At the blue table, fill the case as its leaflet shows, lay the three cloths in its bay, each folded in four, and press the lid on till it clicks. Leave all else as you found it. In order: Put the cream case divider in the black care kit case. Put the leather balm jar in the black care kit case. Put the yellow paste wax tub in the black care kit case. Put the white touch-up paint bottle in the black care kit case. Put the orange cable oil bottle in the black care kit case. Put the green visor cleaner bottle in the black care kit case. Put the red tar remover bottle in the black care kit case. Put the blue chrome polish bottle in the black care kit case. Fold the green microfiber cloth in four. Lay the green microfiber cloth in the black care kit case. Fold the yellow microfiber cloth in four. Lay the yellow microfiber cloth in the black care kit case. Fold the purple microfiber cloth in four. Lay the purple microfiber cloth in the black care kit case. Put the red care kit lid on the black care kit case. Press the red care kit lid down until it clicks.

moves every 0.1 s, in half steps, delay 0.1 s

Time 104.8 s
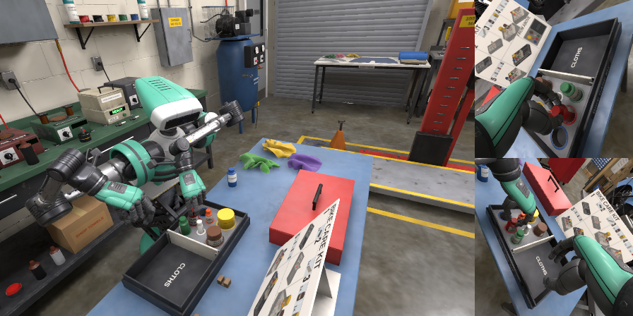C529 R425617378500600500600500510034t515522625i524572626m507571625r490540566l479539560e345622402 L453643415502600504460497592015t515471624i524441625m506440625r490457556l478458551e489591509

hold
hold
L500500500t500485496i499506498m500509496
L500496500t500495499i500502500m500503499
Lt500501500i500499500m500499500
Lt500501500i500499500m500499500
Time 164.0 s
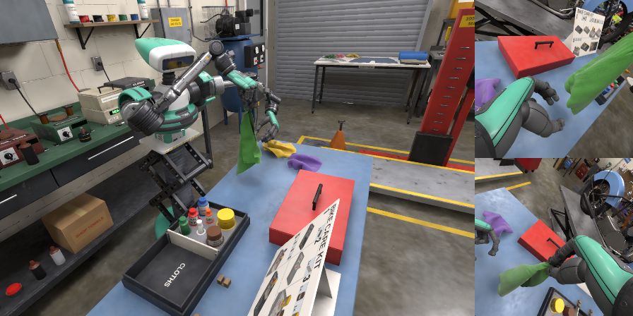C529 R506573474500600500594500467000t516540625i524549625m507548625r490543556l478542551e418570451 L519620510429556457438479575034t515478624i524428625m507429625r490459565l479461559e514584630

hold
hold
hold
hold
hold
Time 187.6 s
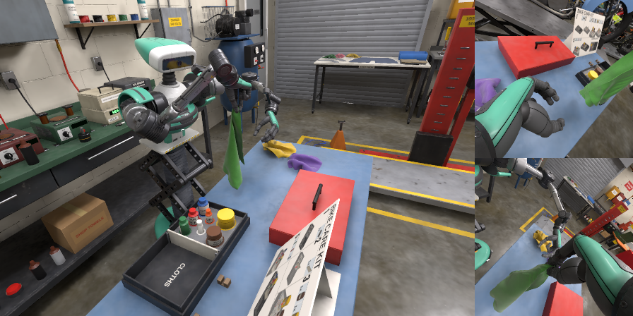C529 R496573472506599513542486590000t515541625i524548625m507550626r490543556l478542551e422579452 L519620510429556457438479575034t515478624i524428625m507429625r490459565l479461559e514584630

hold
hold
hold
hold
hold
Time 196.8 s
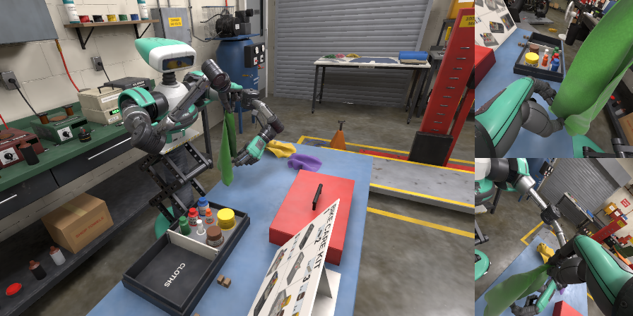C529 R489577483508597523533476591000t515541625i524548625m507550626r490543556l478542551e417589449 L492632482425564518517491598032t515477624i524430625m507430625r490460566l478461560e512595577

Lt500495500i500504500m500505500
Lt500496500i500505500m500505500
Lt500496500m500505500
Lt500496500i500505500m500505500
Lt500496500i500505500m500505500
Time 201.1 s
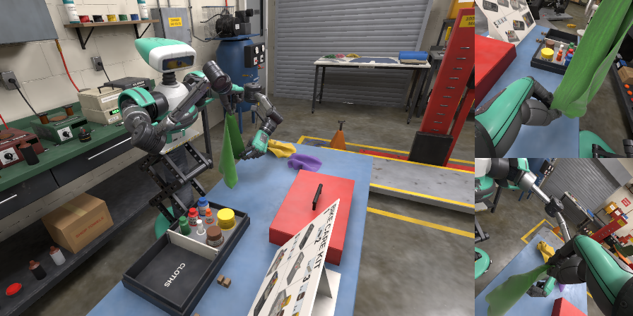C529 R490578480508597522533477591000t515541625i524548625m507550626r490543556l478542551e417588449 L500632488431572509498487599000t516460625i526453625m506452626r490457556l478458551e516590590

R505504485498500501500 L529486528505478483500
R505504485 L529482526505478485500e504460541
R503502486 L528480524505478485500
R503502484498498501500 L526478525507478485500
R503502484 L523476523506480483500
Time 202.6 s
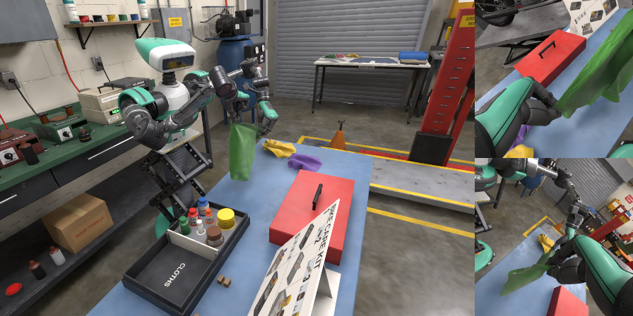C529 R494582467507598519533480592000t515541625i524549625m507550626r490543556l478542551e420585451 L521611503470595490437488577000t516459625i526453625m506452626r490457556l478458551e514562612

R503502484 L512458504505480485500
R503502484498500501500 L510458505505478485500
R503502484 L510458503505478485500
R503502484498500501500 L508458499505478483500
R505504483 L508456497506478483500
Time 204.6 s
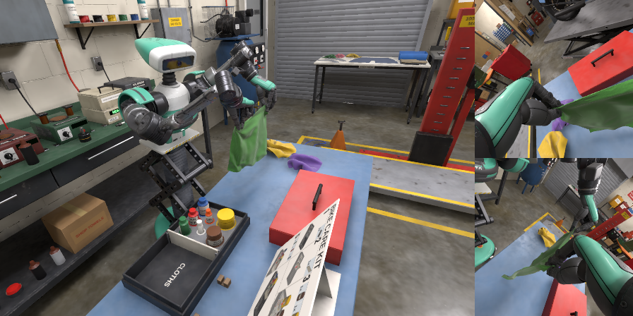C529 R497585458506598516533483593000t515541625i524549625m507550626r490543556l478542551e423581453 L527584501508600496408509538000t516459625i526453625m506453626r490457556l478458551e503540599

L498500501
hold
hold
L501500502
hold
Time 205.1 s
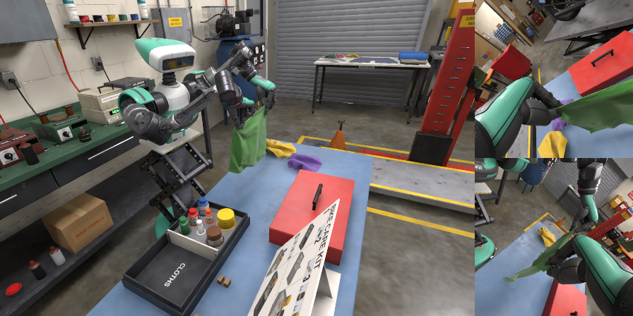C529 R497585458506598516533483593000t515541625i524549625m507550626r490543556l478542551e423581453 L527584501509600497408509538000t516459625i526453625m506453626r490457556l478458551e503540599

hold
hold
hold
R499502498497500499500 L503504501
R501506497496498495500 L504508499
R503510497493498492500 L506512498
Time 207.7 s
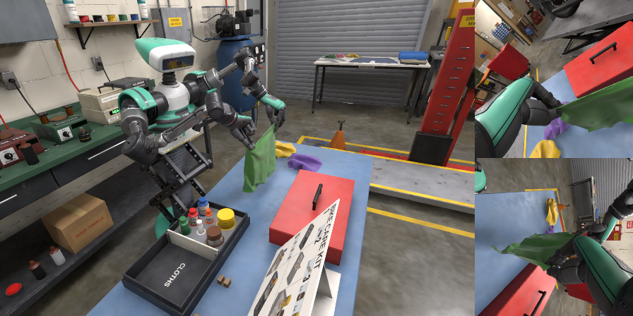C529 R506603452551584484519507598000t515541625i524549625m507549626r490543556l478542551e409597446 L536602495508600497408509538000t516459625i526453625m506453626r490457556l478458551e507548592

hold
hold
hold
hold
hold
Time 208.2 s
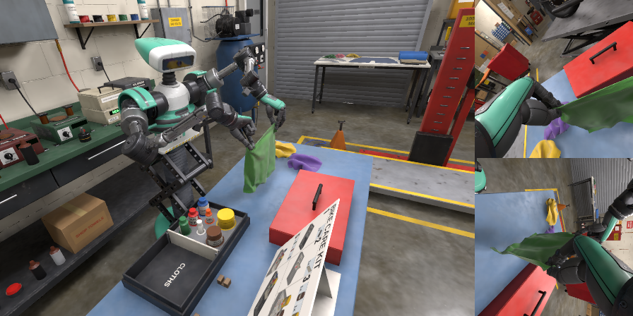C529 R506603452551584484519507598000t515541625i524549625m507549626r490543556l478542551e409597446 L536602495508600497408509538000t516459625i526453625m506453626r490457556l478458551e507548592

hold
hold
R496506501501500502500 L497506503
R492514503503500503500 L493514505
R488522507505502507500 L488524509
R483528511505502509500 L483530513e502500510
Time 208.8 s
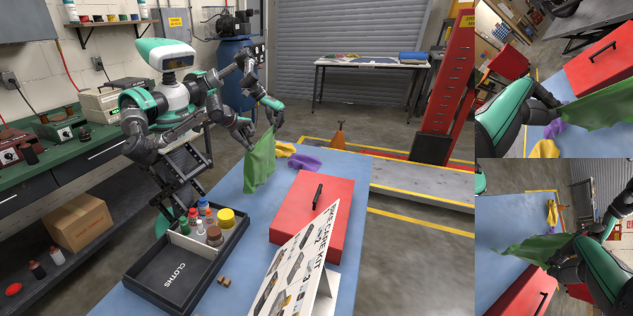C529 R505605452550585486519506598000t515541625i524549625m507549626r490543556l478542551e408598446 L536604496509600497408509538000t516459625i526453625m506453626r490457556l478458551e508548592

R476530515506500511500 L477530519
R470530517506500511500 L470530524
R468528518508502510500 L467528525
R467526521509502512500 L467526525
R467526521509502512500e475508494 L467526525
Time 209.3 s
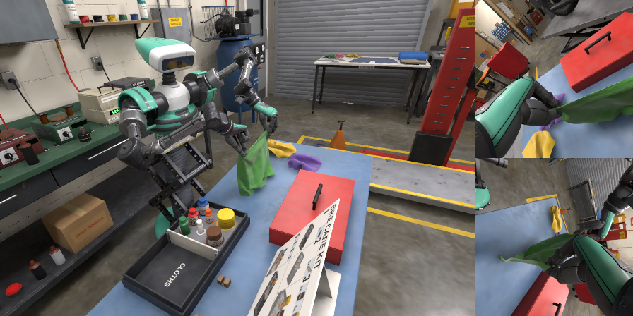C529 R498612457542590491519501598000t515541625i524549625m507549626r490543556l478542551e404602445 L528612501509600496408509538000t516459625i526453625m506453626r490457556l478458551e508548596

R467528521509500512500 L467528525
R466530519507500512500 L468530522
R469530520507502512500 L470530522501500504500e501500508
R469532520509502512500 L470532524
R468532518509500512500 L468532522
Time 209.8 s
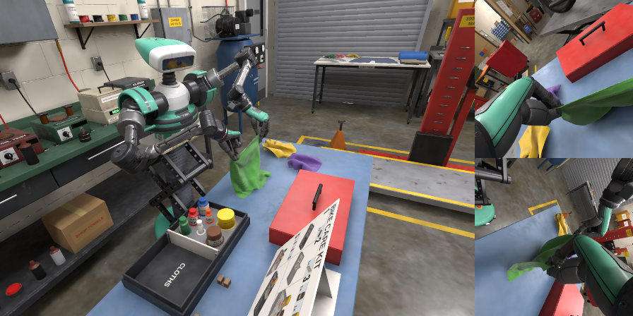C529 R490620463533595497521496598000t515541625i524549625m507549626r490543556l478542551e397605445 L520619506508600497408509538000t516459625i526453625m506453626r490457556l478458551e509549598

R468534518509500512500 L468534522501502504500
R470534517509502512500 L470532524
R471532519507502512500 L470532524501500504500
R471532519507500512500 L470532522
R470532517509500512500 L470532522e502504499
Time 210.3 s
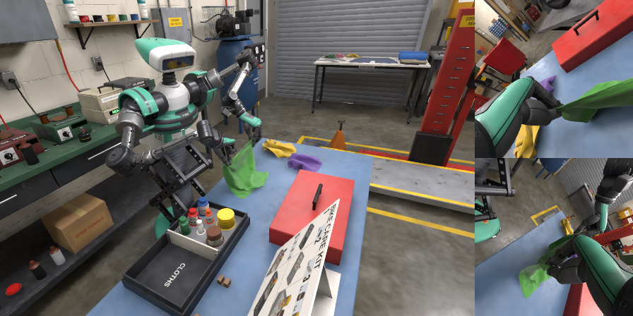C529 R482629468523597504522491597000t515541625i524549625m507549626r490543556l478542551e391608445 L512627512506600497408507538000t516459625i526453625m506453626r490457556l478458551e510551600

R473528514508502510500 L473528520e500500500
R481520511505502509500 L480520516501500504500
R486514509503500508500 L485514512
L492510507
R496504499
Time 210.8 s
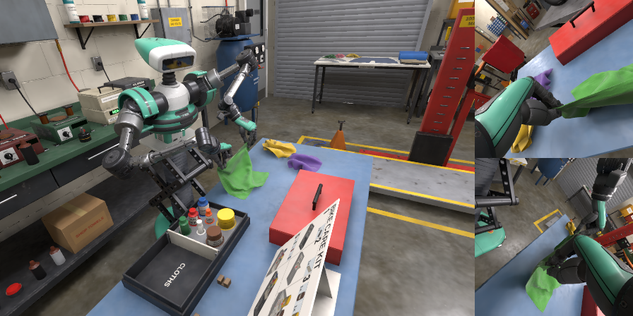C529 R477634472516598509523488596000t515541625i524549625m507549626r490543556l478542551e387611445 L507633515505600498408506538000t516459625i526453625m506453626r490457556l478458551e510551599

hold
R497500499
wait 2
R503504497501500502500 L502504499
R508508493 L507506495501500504500
R515512488501500504500 L514512491502500506500
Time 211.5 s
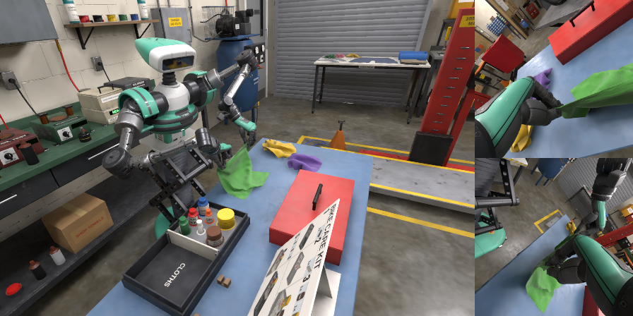C529 R477635472515598509523487596000t515541625i524549625m507549626r490543556l478542551e388611445 L507633515505600498408506538000t516459625i526453625m506453626r490457556l478458551e510552599

R522516484502500506500 L520518486502500506500
R527520480503498508500 L526522484503498508500
R530524478503498508500 L529526481503498508500
R532526478503498509500 L531528480503498508500
R532528478503498509500 L531530480503498508500
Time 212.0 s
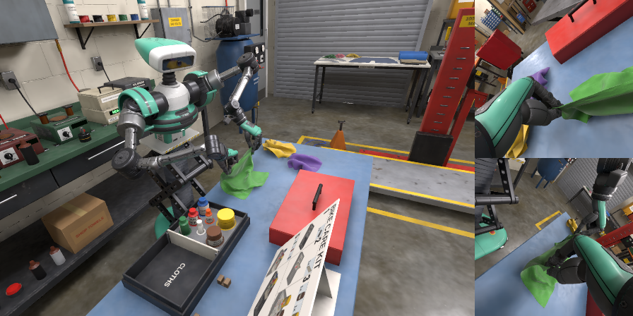C529 R483639468511599512523486596000t515541625i524549625m507549626r490543556l478542551e396612447 L513638511500600500407500536000t516459625i526453625m506453626r490457556l478458551e512555596

R529530481503500508500 L527530481502498510500e505518483
R527534481503500508500 L526532484502496510500e505520483
R525534482503498508500 L524534485502496510500e503520480
R525538482503498508500 L522538485503496509500
R524538483503498508500 L522538485503496509500
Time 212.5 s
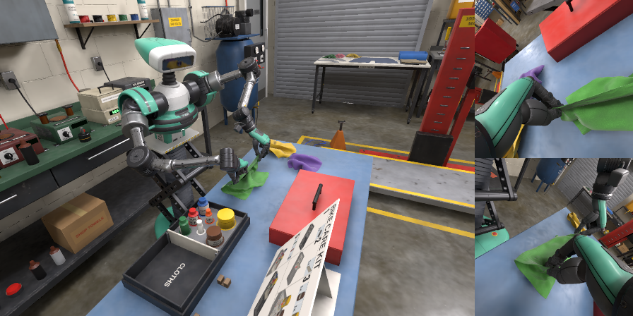C529 R490648463503599516523484596000t515541625i524549625m507549626r490543556l478542551e408612451 L520646506493600503406492533000t516459625i526453625m506452626r490457556l478458551e513561591

R522540484503500509500 L520540486502496510500
R519534487503500508500 L517536487501496508500
R516530490500498506500 L516532490500496506500
R510524492500498506500 L510524492500496506500
R506514493 L505518496
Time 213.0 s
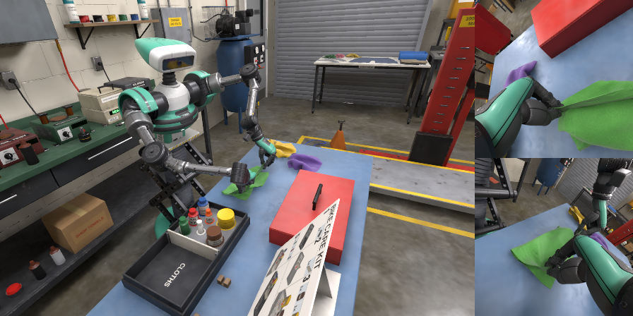C529 R496657459496598519523482596000t515541625i524549625m507549626r490543556l478542551e420611457 L525656503486599505406485529000t516459625i526453625m506452626r490457556l478458551e514567586

R503508497 L501508497
L500504500501500502500
R499498498500500500500
hold
hold
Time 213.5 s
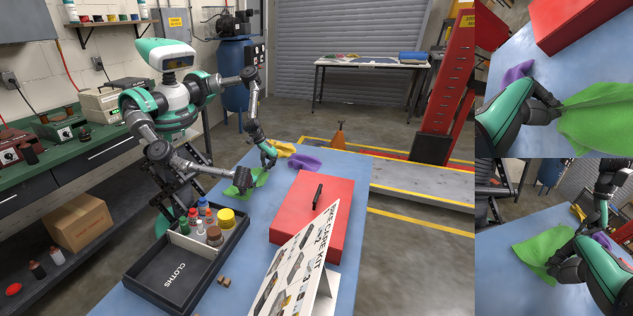C529 R497660458495598520523482596000t515541625i524549625m507549626r490543556l478542551e424610459 L526658502484599505405483528000t516459625i526453625m506452626r490457556l478458551e514569584

R500500500 L500500500
R500500500501500502500 L502500499499500504500
R501500497 L506502498501500508500
R503500497501500502500 L508502497501500508500
R503500497501500504500 L508502497503502508500
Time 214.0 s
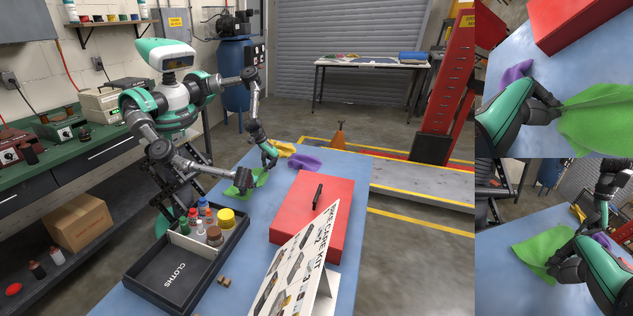C529 R497660458494598520523482596000t515541625i524549625m507549626r490543556l478542551e425609459 L527658501481598506406480527000t516459625i526453625m506452626r490457556l478458551e514570584

R501500497501500504500 L508500497503502508500
R501500497 L507500495502500510500
R501500497501500502500 L507502495502500510500
R501500497501500504500 L508502497501500508500
R501500497501500504500 L508502497501500508500
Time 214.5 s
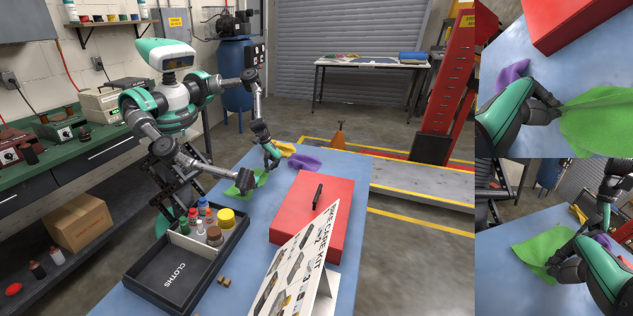C529 R498660457492597522524481595000t515541625i524549625m507549626r490543556l478542551e428607461 L529658500474596508408473527000t516459625i526453625m506452626r490457556l478458551e514572583

R503500497501500504500 L508500497501500508500
R503500497 L507500495501500508500
R501500497501500502500 L506502498503500508500
R499500498501500502500 L504502499
hold
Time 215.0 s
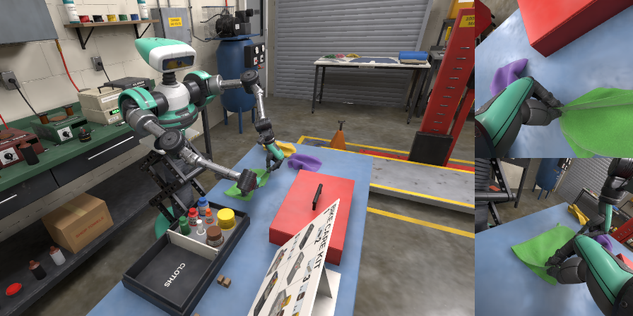C529 R499660457490597523524480595000t515542625i524549625m507549626r490543556l478542551e434603466 L530659499468594510409467526000t516459625i526453625m506452626r490457556l478458551e514574582

L503500501499502503500
L501500502
hold
Rt504529486m498486492 Lt503470485m498514491
R499498498t502518491i498493496m499494495r500499502l500499501 Lt501481491i495505498m499506495r500501502l500501501
Rt501498498i501510501m500509499r500498507l500499503 L501498502t500502498i498490501m500489499r500502506l501501502
Rt500483499i500518500m500520500r500498506l501497506 Lt499516500i498480501m500479500l501502507
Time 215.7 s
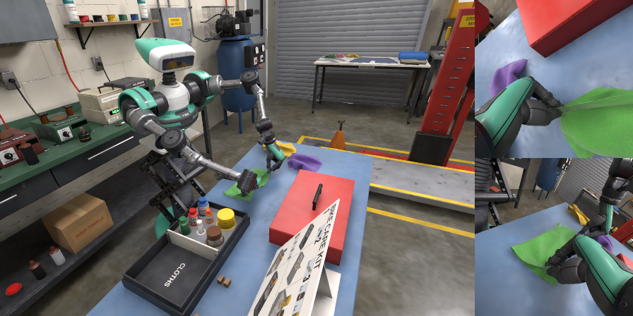C529 R499660457489597523524480595000t515542625i524550625m506549626r490543556l478542551e436602467 L531659499468594510410466527000t516459625i526452625m506452626r490458556l478458551e514575581

R498496501t500479500m500521500l501498507 Lt499520500i499479499m500479500l500502505
Rt499481501i499514499r500500502 L497498499t499518500i499483499m500484500r500500502l500501503
R500496500t500492501m500505500r500500502 L497496499t500508500i500493500m500494500r500500502l500500502e499494496
Rt500499501i500503500r500500502 L498496501t500502500r500500502e499492496
R501496502r500500502l500500501 Lr500500502
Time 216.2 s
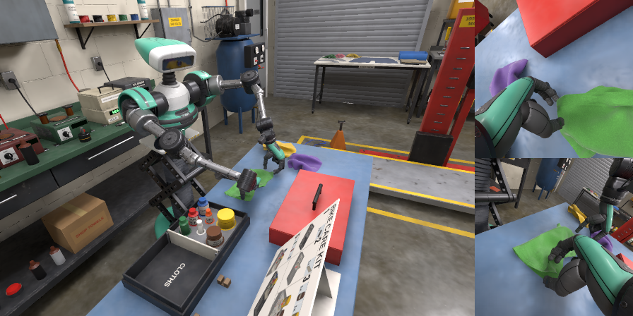C529 R499659456489597523525480595034t515522624i524570625m506571625r490541563l479539559e435603466 L531658499467594510410466527033t515477624i524429625m506429625r490459562l478461557e514574582

Rr500500502 Lt500499500i500501500m500501500r500500502l500500501
L500498500r500500502
hold
Ll501500501
R500498500 L500498500
R499494498499502498500 L500490500499500496500
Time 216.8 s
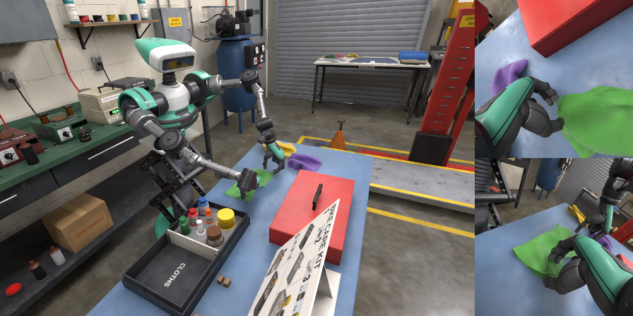C529 R499659456489597523524480595033t515523625i524570625m506571625r490541566l479539560e434603465 L531658499467594510410466527032t515477624i524430626m506430625r490460566l479460559e514574582

R499488498496504495500 L503480501498502494500
R497482497493506492500 L505468502497506491500
R495474498491508488500 L507458502497508486500
R493468498491510486500e435514458 L505454507494512483500
R494464500488512485500 L502454512492514484500
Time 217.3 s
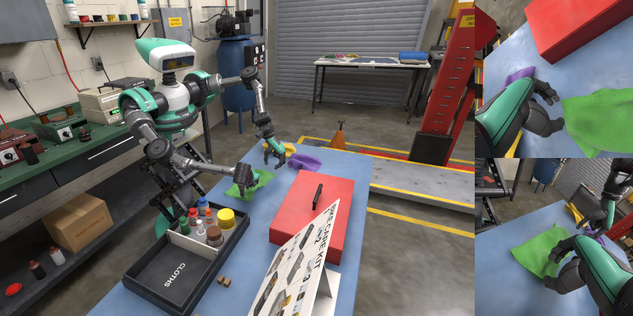C529 R499654456497598518528484595033t515523625i524570625m506571625r490541566l479539560e424608458 L532650499476597508409474532032t515477624i524430626m506430625r490459566l479460560e514570584

R492460507490516491500 L500458517492516484500
R491458510492520496500 L499464522493518486500
R490458514492522501500 L497466522493518486500e498474541
R489458517492522503500 L497466520493518486500
R489462517494520502500 L498468518495516487500
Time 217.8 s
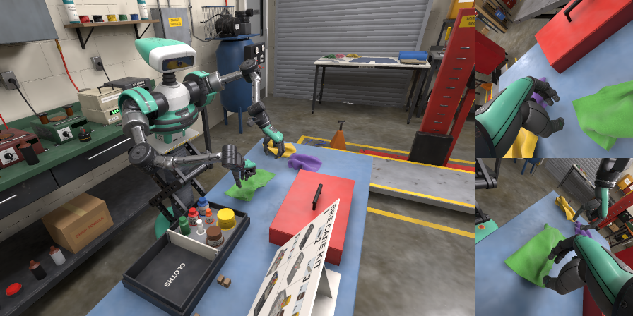C529 R497644458503600508543491590033t515523625i524570625m506571625r490541566l479539560e409609450 L533640504491600503413491548032t515477624i524430626m506430625r490459566l479460560e514563595

R490468514494516502500 L499472515496514489500
R493478511496512501500 L498480513495510491500
R496484508498508501500 L499488509496506495500
R498492505 L499494504499504498500
R498498501500502500500
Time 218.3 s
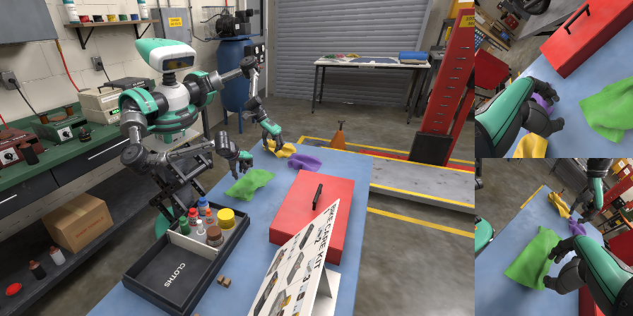C529 R495637461503600504554495584033t515523625i524570625m506571625r490541566l479539560e404608447 L533635507500600500417500556032t515477624i524430626m506430625r490459566l479460560e514560603

L500498500500500500500
R500500500
Rt500498500i500503500m500502500 L498500501t500503500i500497500m500497500
R503500503t500493500i500507500m500507500 L496500499500504500500t500507500i500493500m500493500
R506502504501500502500 L493502498499508498500
R508504505 L489502500499512496500
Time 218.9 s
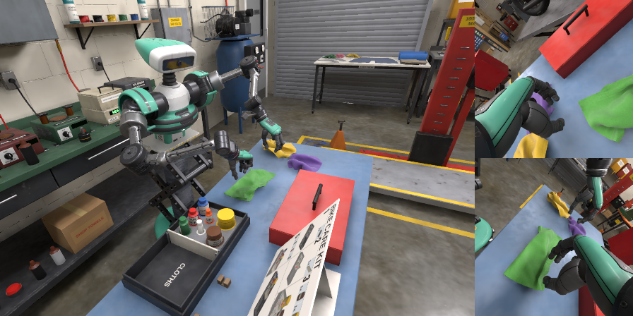C529 R495637461503600504554495584037t515521625i524573625m506573625r490541566l479539560e403608447 L532634507500600500418500558037t515479624i524427626m506427625r490459566l479460560e514560604

R512504509501500504500 L487502498501516496500
R515506512 L480502499501522496500
R518508515499500504500 L476504498501528496500e499498509
R521510516499502504500 L473504497500532494500e500500511
R523510515501502504500 L473504497500532494500e500500511
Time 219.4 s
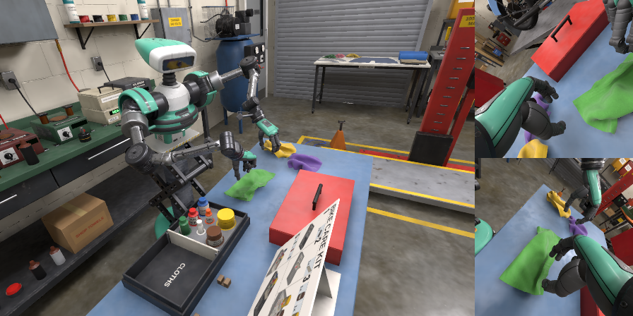C529 R498639464500600505554496584046t515516625i524577625m506577625r490541566l479539560e408608449 L528635507504600500430503571046t515484624i524423626m506423625r490459566l479460560e514560606

R521512516502502506500 L473506497498532494500e501504515
R521510516 L473506495498532494500e500500511
R523510515499500504500 L473504495500532494500e501504508
R523512517500500506500 L471504498500532494500e501506508
R523510517502502506500 L473506497500532494500e500502506
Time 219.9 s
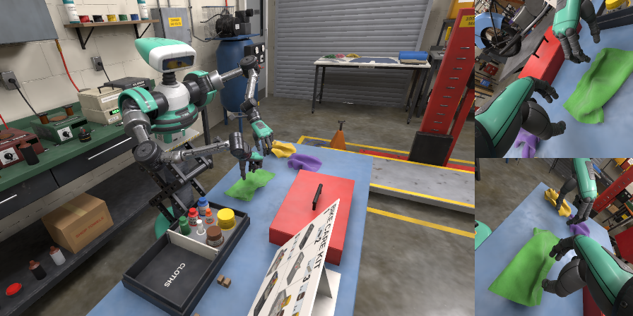C529 R504642468495600506556498583046t515516625i524577625m506577625r490541566l479539560e415608452 L521637506510599497455507589046t515484624i524423626m506423625r490459566l479460560e514560609

R521510516501502504500 L473504497500532494500e499498503
R518512515501500504500 L471504498500532494500e499498503
R518514515499500504500 L471504498498532494500
R516514513499502504500 L473506497498532494500e503510508
R513516512501502504500 L473506497500532494500e505516509
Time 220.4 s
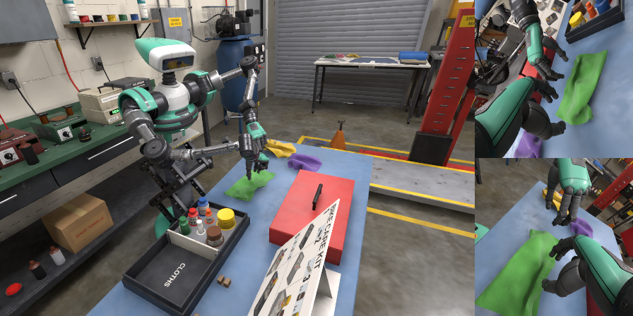C529 R510646472490599507556499583046t515516625i524577625m506577625r490541566l479539560e422607457 L514638505515599493484510598046t515484624i524423626m506423625r490459566l479460560e514560610

R512518510 L473506495500532494500
R510520509 L474506493500532494500
R505524509 L474510486502532493500
R503524509 L473512480503532490500
R502524506 L474516475503530490500
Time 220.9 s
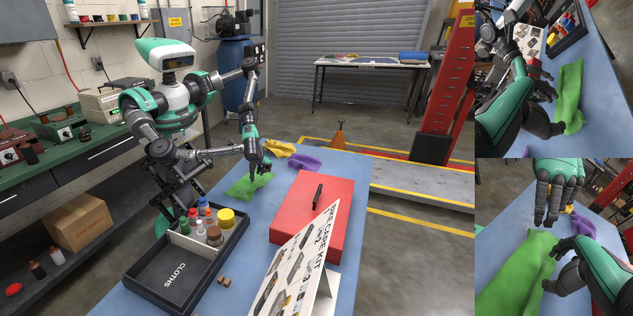C529 R512651475489599508557500582046t515516625i524577625m506578625r490541566l479539560e425609460 L507640502518598488514509599046t515484624i524423626m506423625r490459566l479460560e515562609

R499524504 L477518472503530490500
R499522504 L476518470502530489500
R500518506 L476518470502530489500e497500458
R499516504 L477518472502530489500e498506460
R499514504 L480518473501526491500e500514466
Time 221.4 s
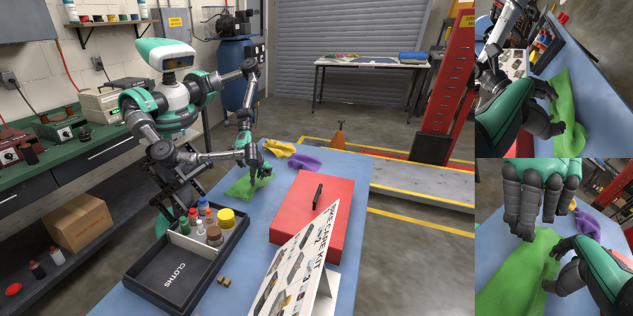C529 R513657476489599508557500582046t515516625i524577625m506578625r490541566l479539560e425611461 L501645495524596485542504591046t515484624i524423626m506423625r490459566l479460560e514562598

R501510502 L485522478500520494500e500520470
R501508502 L493530481501514496500
R501506502 L499534485501508497500
R501504502 L502534487
L502532489
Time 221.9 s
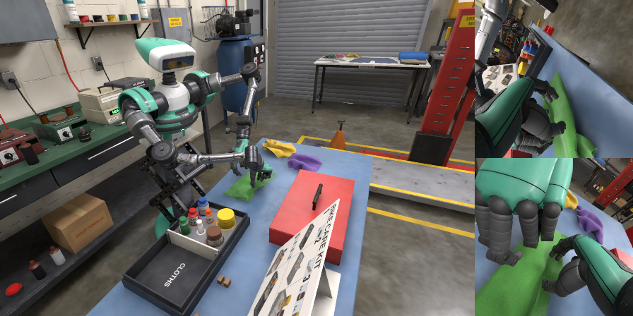C529 R513660477489599508557500582046t515516625i524577625m506578625r490541566l479539560e425613461 L498652489527595482557500582046t515484624i524423626m506423625r490459566l479460560e515567590

L504528492
L502520495
L501514497
hold
hold
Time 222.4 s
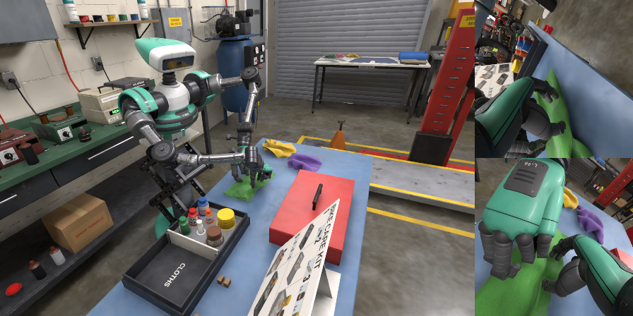C529 R513660477489599508557500582046t515516625i524577625m506578625r490541566l479539560e425613461 L498659487527595482557500582046t515484624i524423626m506423625r490459566l479460560e515571586

hold
R500504500 L500504500
R500508500 L500508500
R498510501 L500508500
R498506501 L500506500
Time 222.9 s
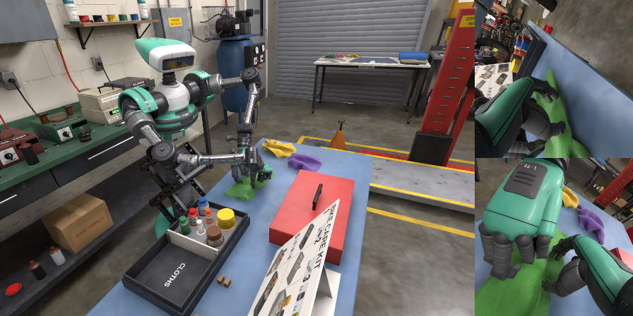C529 R513662477489599508557500582046t515516625i524577625m506577625r490541566l479539560e425613462 L498660487527595482557500582046t515484624i524423626m506423625r490459566l479460560e515572586

R500504500 Le497496492
hold
hold
hold
Rt500501499
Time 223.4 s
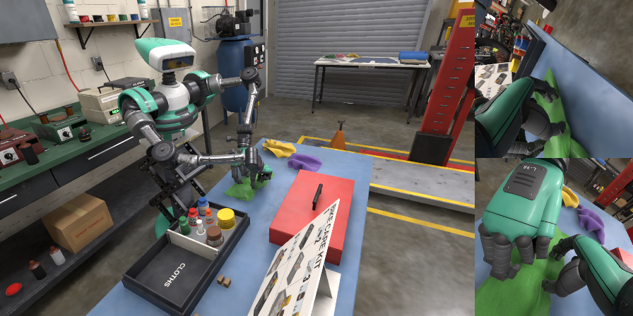C529 R513662477489599508557500582046t515516625i524577625m506577625r490541566l479539560e426613462 L498661487527595482557500582046t515484624i524423626m506423625r490459566l479460560e514571585

hold
Rt500504500i500498500m500498501 Lt500498500i500503500m500502500
Rt500505500i500495500m500496500 L500502500t500495500i500505500m500505500
R497504499m500496500 L500506500i500505500
R497506499t500504500i500495500m500495500 Lt500496500i500505500m500505500
Rt500504500i500495500m500496500 Lt500496500i500505500m500505500
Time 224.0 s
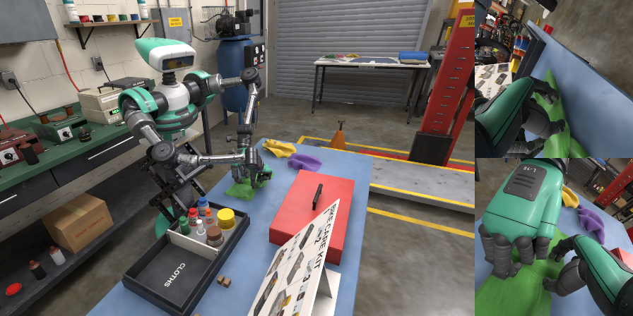C529 R513662477489599508557500582039t515520624i524573625m507574625r490541566l479539560e425613462 L498661487527595481557500582037t515480624i524427625m506427625r490459566l479460560e514572585

Ri500495500m500496500 L503504501i500505500m500505500
Rt500504500i500495500m500496500 Lt500497500i500506500m500505500
Rt500504500i500495500m500496500 Lt500496500i500506500m500505500
Rt500504500i500495500m500496500 Li500506500m500505500
Rt500504500i500495500m500496500 Lt500496500i500506500m500505500
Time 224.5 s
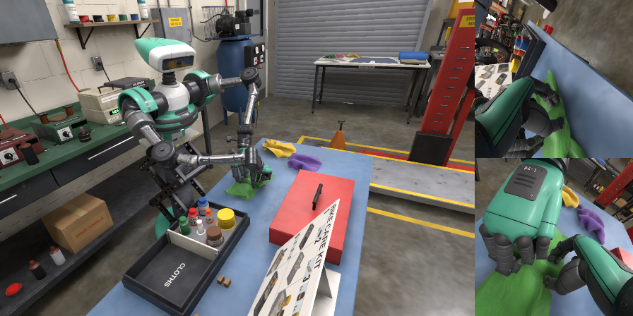C529 R513662477489599508557500582028t515523624i524565625m507568625r490541566l479539560e425613462 L498661487526595481557500582026t515475624i523434626m506435625r490459566l479460560e514572585

Rt500505500i500495500m500496501 Lt500496500i500506500m500505500
Ri500495500m500496501 Lt500496500i500506500m500505500
Rt499505500i500495500m500496500 Lt500496500i500506500m500505500
Rt499505500i500494500m500495500 Lt500496500i500506500m500505500
Rt499505500i500494500m500495500 Lt500495500i500506500m500505500
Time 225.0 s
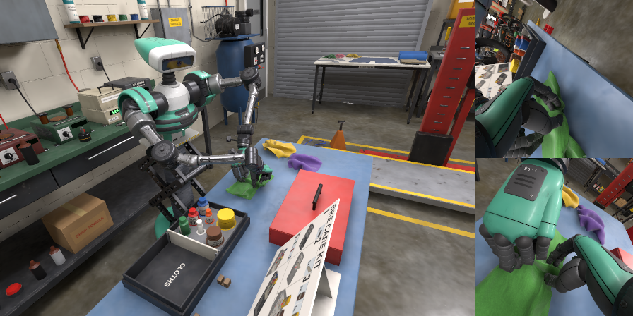C529 R513662477489599508557500582017t515528625i524558626m507562625r490541566l479539560e425613462 L498661487526595481557500582013t515470624i523442626m506442625r490459566l479460560e514572585

Rt500506500i500494500m500495500 Lt500495500i500507499m500505500
Rt500506500i500493499m500495500 Lt500495500i500507499m500505500
Rt500507500i499493499m500495500 Lt500494500i500507499m500505500
Rt500507499i499494498m500495500 Lt501493500m500505500
Rt500508499m500495500 Lt501493500m500505500
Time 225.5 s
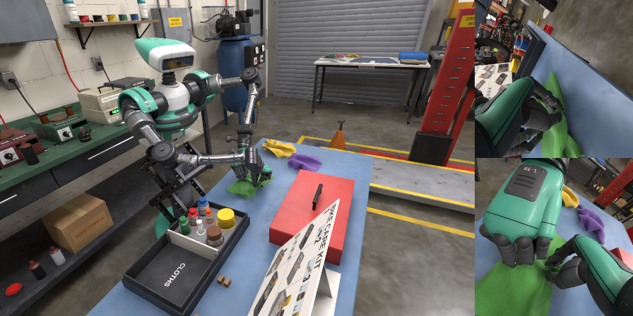C529 R513662477489599508557500582005t515533625i525550626m507555625r490541566l479539560e425613462 L498661487527595481557500582001t514466625i524450626m506449626r490459566l479460560e514572585

Rt500503499m500494500 Lt502493498i499503499m500503499
Rm500494500 Lt503481493i497509496m499508495r500500498l500500498
R499504498t500510497i499497499m499497498 L500500500t504470488i495514494m498514492r500500497
R499498498t502522493i497493497m499494495r500500498l500501498 L500494500t505466485i495516493m498515491l500500497
R499488498t503532488i496489495m498490493r500500497l501500497 L500486500r500500497
